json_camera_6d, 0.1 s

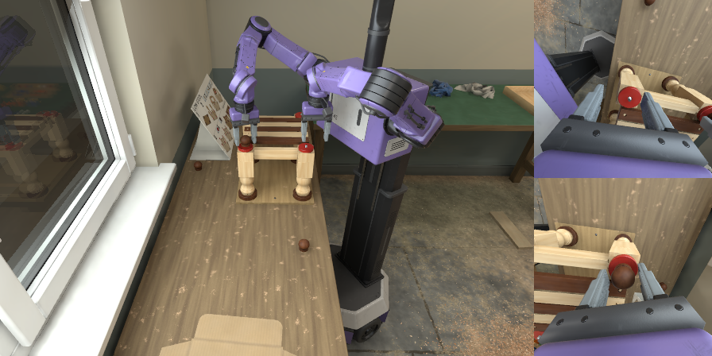R -78 -137 1242, 0 80 60, -96 17 -23, 52. L 166 -143 1193, 0 81 58, -100 2 -3, 66. Base. Camera 897, 0 -80 -60
{"right": {"position": [-0.078, -0.137, 1.242], "rotation": [0.290, 0.579, -0.762, -0.957, 0.173, -0.232], "gripper": 0.052}, "left": {"position": [0.166, -0.143, 1.193], "rotation": [0.034, 0.584, -0.811, -0.999, 0.023, -0.025], "gripper": 0.066}, "base": [0.000, 0.000, 0.000]}

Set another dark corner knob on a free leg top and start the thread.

{"right": {"position": [-0.078, -0.136, 1.243], "rotation": [0.289, 0.580, -0.762, -0.957, 0.173, -0.232], "gripper": 0.052}, "left": {"position": [0.166, -0.142, 1.193], "rotation": [0.034, 0.584, -0.811, -0.999, 0.023, -0.025], "gripper": 0.066}, "base": [0.000, 0.000, 0.001]}
